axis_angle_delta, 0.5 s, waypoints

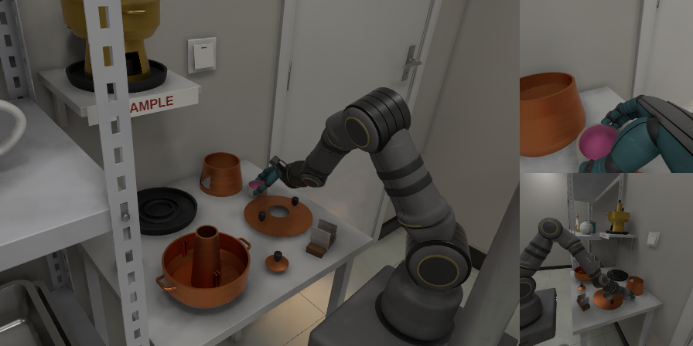R 567 -73 831, 56 43 -71, 61 -80 0, 50, tips 13 7 105, 18 70 106, 4 71 105. Base. Camera -100 656 1427, 59 -64 -49, -71 -70 7

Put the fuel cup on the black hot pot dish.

position: -0.5 2.4 4.2; rotation: 0.10 0.00 1.00 3.1; gripper: 3.5; thumb: 0.1 1.6 -0.2; index: 0.0 -1.0 -0.1; middle: 0.0 -0.6 -0.1
